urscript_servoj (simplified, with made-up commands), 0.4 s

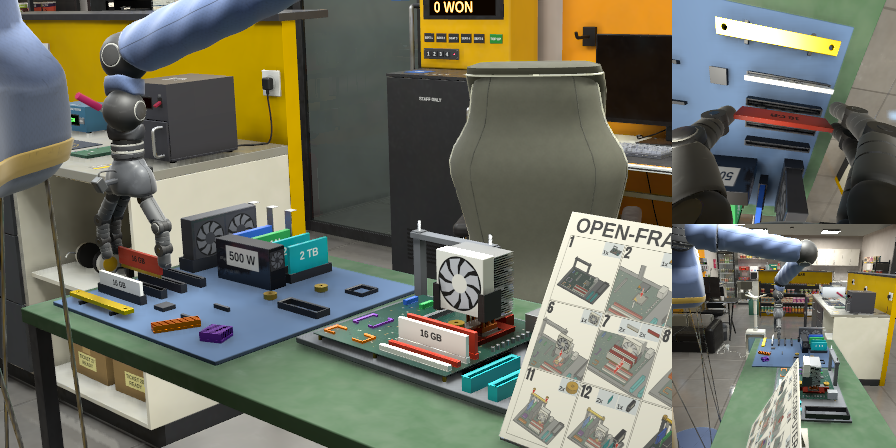R joints 84 15 -110 100 -69 -10 104, 659 51 88, 1 0 -100, 34 94 0, 126, tips 0 -75 177, 15 70 179, -15 76 178. Torso joints 919. Base. Camera -961 -949 577, 91 34 -24, 34 -94 -4
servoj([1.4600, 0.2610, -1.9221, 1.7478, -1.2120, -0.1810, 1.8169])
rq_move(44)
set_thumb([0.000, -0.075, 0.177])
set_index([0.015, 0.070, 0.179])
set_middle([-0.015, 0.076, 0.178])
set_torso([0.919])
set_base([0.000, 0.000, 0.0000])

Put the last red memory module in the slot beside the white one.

servoj([1.4777, 0.4039, -1.9434, 1.9108, -1.2079, -0.2236, 1.8342])
rq_move(145)
set_thumb([0.000, -0.041, 0.177])
set_index([0.015, 0.046, 0.180])
set_middle([-0.015, 0.045, 0.180])
set_torso([0.920])
set_base([0.000, 0.000, 0.0003])
